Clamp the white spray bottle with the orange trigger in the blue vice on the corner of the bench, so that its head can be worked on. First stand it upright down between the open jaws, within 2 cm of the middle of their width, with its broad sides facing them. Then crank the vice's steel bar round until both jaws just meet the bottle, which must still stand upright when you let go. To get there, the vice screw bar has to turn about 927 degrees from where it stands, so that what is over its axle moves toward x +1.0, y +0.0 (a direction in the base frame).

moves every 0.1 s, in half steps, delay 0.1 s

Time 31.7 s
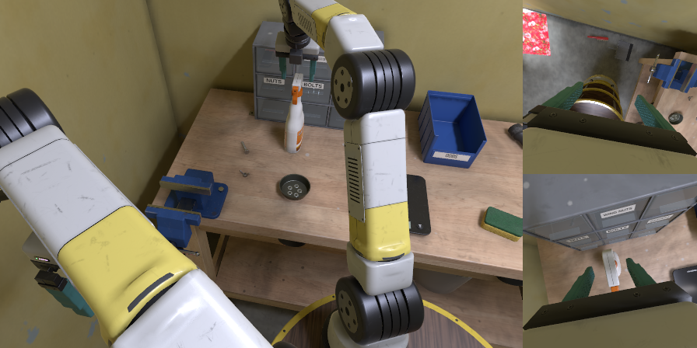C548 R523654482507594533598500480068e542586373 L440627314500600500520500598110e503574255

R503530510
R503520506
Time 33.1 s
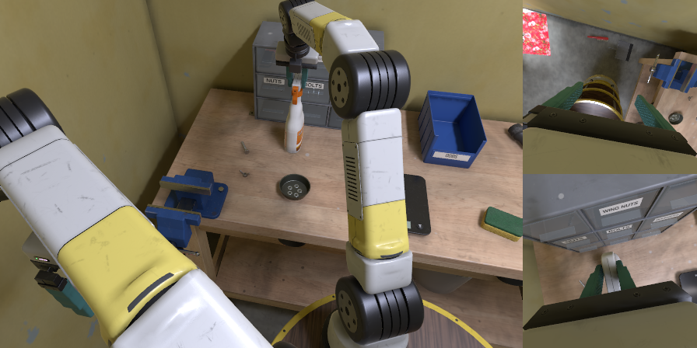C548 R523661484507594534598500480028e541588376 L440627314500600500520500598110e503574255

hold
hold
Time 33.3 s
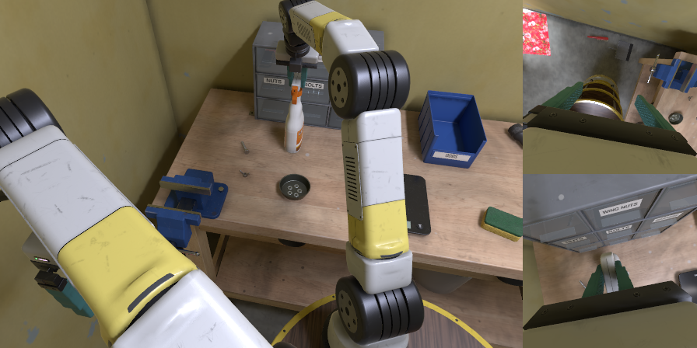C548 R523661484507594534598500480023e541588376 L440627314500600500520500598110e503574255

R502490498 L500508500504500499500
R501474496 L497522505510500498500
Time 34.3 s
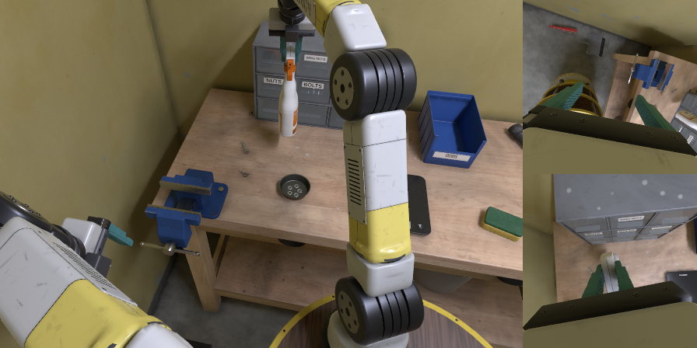C548 R516636477503594534600499494024e541583370 L435645321506595530519469593110e502574248

R444454438500464500500 L489544518532500495500
R444464438502464502500 L491542518532500495500
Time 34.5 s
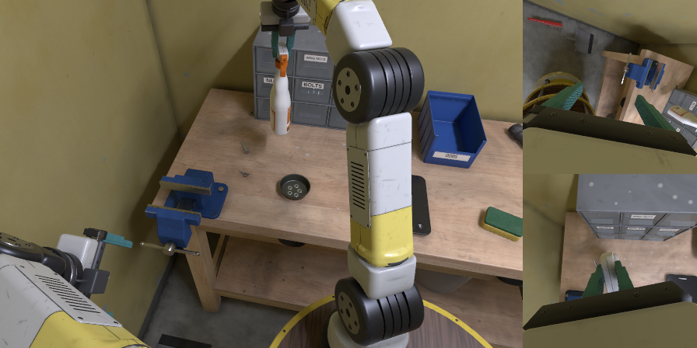C548 R508627470496594534599500512024e542581366 L433652324510589544518454587110e499575246

R442472436500464502500 L490540516534500495500
R446476438500466500500 L488540514534500495500
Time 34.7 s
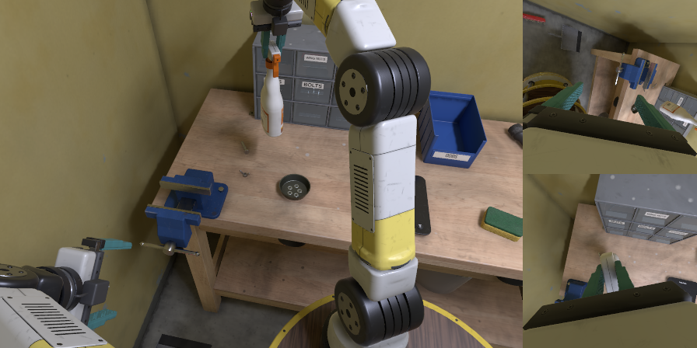C548 R501624463491594534597500525024e542578361 L432657326512583555517444581110e497576245

R444482438500464500500 L488540516532500495500
R444484438500464500500 L491540518531500493500
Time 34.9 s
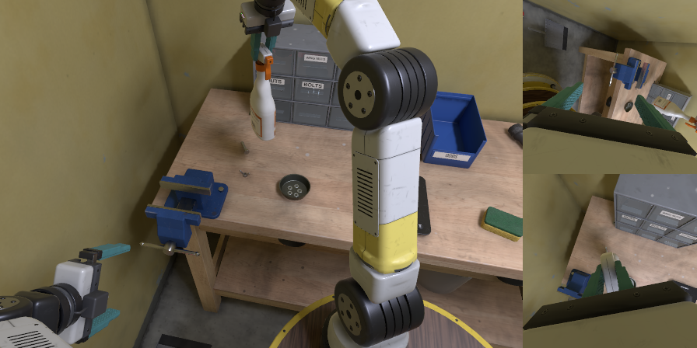C548 R495622457487594532592500538024e542577358 L430661328514575565515434573110e493578243

R446488438500464500500 L493538517531500493500
R446490438500464502500 L490538516532500495500
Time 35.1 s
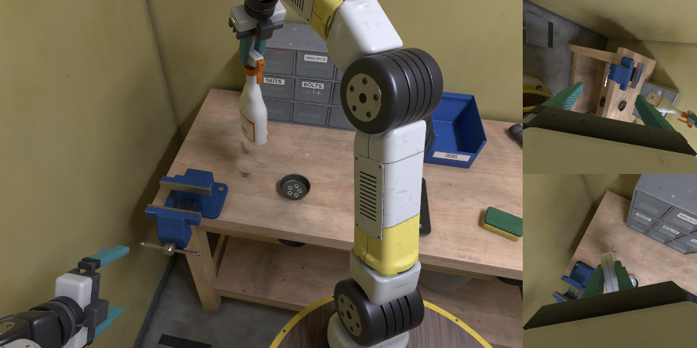C548 R490621452483594530588500548024e543576355 L429665330515569571514427567110e487581242

R446492436500466502500 L488538516534498495500
R446492436500466500500 L489540518534498495500
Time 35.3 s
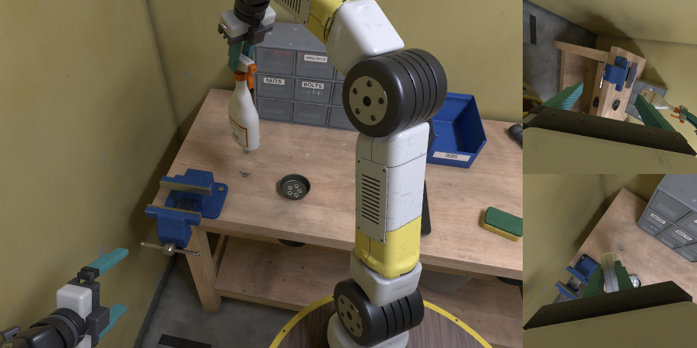C548 R482621444478594527578501562024e543575352 L428671333517557580512418556110e481584241

R443492434500464500500 L491540520532500495500
R445494434500464500500 L491540520532500495500
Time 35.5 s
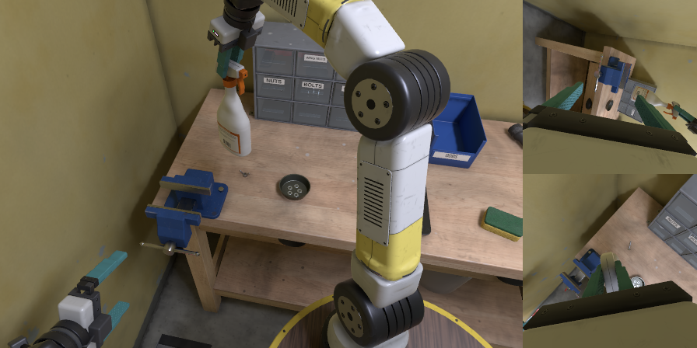C548 R475620437475594524569500572024e543574350 L426675335518546587509411545110e474590239

R443494432502464500500 L491540522534500495500
R438492429500464500500 L489542522533500493500
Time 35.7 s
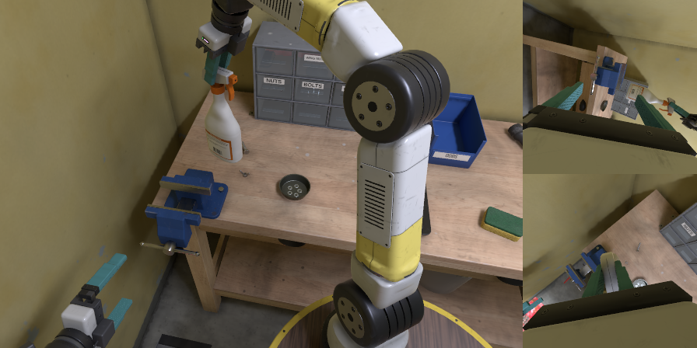C548 R470620432473594521561500579024e543574349 L425679337519537591508407537110e466597237

R436492425500466500500 L490544526531500493500
R436494425500466500500 L492546529530500495500
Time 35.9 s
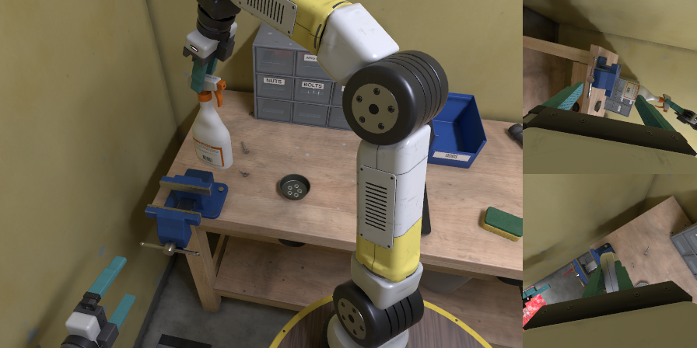C548 R461620422470594516547500589024e542573348 L424685340520522596504402521110e457606236

R438494429500468502500 L493544531526500496500
R445496434500474502500 L495542533520498497500
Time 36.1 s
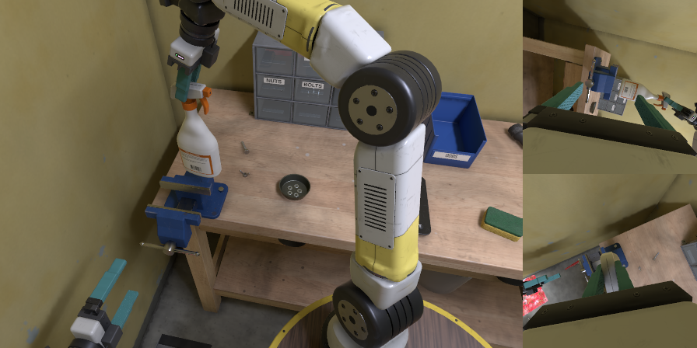C548 R453620414468594512535499594024e540574348 L423690344520510597502401510110e450617236

R455500444500482500500 L499536535512498498500e469562525
R465504455500490500500 L503528534506500499500
